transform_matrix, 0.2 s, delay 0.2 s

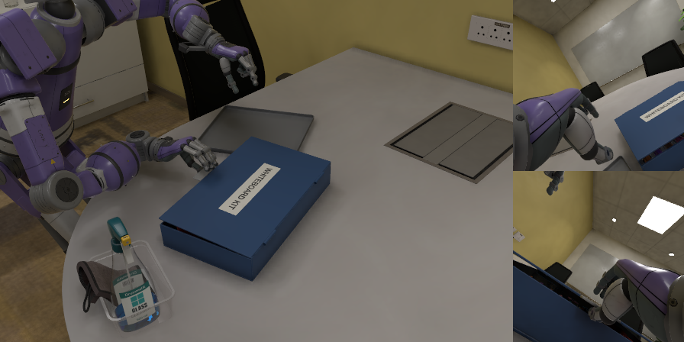R 472 -39 96, 83 -18 -53, 52 -11 85, 26, tips 15 27 124, 21 67 126, 4 67 125, -12 68 122. L 494 197 226, 44 -25 -86, -84 22 -50, 42, tips 15 -8 124, 15 -86 126, 6 -44 75, -10 -40 66. Base. Camera 983 -1062 847, -29 78 -56, 95 32 -4
right matrix: 0.212 0.516 0.830 0.472 0.977 -0.111 -0.181 -0.039 -0.002 0.849 -0.528 0.096; gripper: 0.026; thumb: 0.015 0.027 0.124; index: 0.021 0.067 0.126; middle: 0.004 0.067 0.125; ring: -0.012 0.068 0.122
left matrix: -0.314 -0.839 0.444 0.494 -0.943 0.220 -0.251 0.197 0.112 -0.497 -0.860 0.226; gripper: 0.042; thumb: 0.015 -0.008 0.124; index: 0.015 -0.086 0.126; middle: 0.006 -0.044 0.075; ring: -0.010 -0.040 0.066
base: 0.000 0.000 0.000

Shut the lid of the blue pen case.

right matrix: 0.212 0.518 0.829 0.471 0.977 -0.111 -0.181 -0.039 -0.002 0.848 -0.530 0.088; gripper: 0.024; thumb: 0.015 0.028 0.124; index: 0.021 0.068 0.125; middle: 0.004 0.068 0.125
left gripper: 0.041; thumb: 0.015 -0.009 0.124; middle: 0.006 -0.043 0.075; ring: -0.010 -0.041 0.066
